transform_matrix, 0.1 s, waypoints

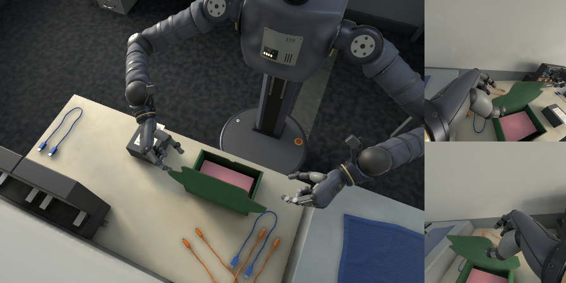R 582 -170 293, 11 84 -52, 99 -4 13, 33, tips 15 13 125, 15 79 125, 6 43 74, -9 40 66, -21 39 59. L 533 161 292, 8 -82 -56, -99 -1 -12, 33, tips 15 -13 124, 15 -78 125, 6 -44 74, -10 -40 66, -21 -39 60. Base. Camera 837 97 1082, -40 -21 -89, -40 91 -4
right matrix: -0.089 0.990 0.109 0.582 0.534 -0.045 0.844 -0.170 0.841 0.133 -0.525 0.293; gripper: 0.033; thumb: 0.015 0.013 0.125; index: 0.015 0.079 0.125; middle: 0.006 0.043 0.074; ring: -0.009 0.040 0.066; little: -0.021 0.039 0.059
left matrix: -0.090 -0.993 0.075 0.533 -0.569 -0.011 -0.822 0.161 0.818 -0.116 -0.564 0.292; gripper: 0.033; thumb: 0.015 -0.013 0.124; index: 0.015 -0.078 0.125; middle: 0.006 -0.044 0.074; ring: -0.010 -0.040 0.066; little: -0.021 -0.039 0.060
base: 0.000 0.000 0.000

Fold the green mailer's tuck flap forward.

right matrix: -0.089 0.990 0.111 0.583 0.533 -0.047 0.845 -0.168 0.842 0.134 -0.523 0.294; gripper: 0.029; thumb: 0.015 0.017 0.124; index: 0.015 0.077 0.125; middle: 0.006 0.044 0.074; little: -0.021 0.039 0.060
left matrix: -0.088 -0.992 0.090 0.563 -0.569 -0.024 -0.822 0.112 0.818 -0.123 -0.562 0.293; gripper: 0.021; thumb: 0.016 -0.019 0.124; index: 0.016 -0.070 0.124; middle: 0.006 -0.044 0.073; little: -0.022 -0.039 0.060
base: 0.000 0.000 -0.002
